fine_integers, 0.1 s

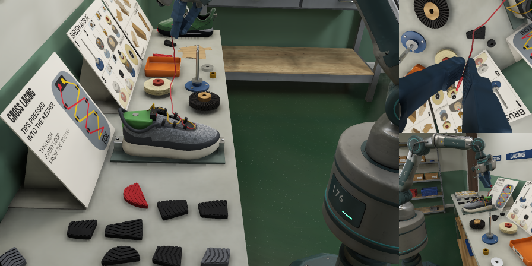R 515 -460 1110, 23 -10 -97, 94 26 19, 3. Base. Camera 849 650 1502, -29 -79 -54, -94 34 2
51523,-46005,110963,17690,22948,895,319,0,0,0

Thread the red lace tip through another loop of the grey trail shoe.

53658,-48404,110088,18643,22100,840,290,2,4,0
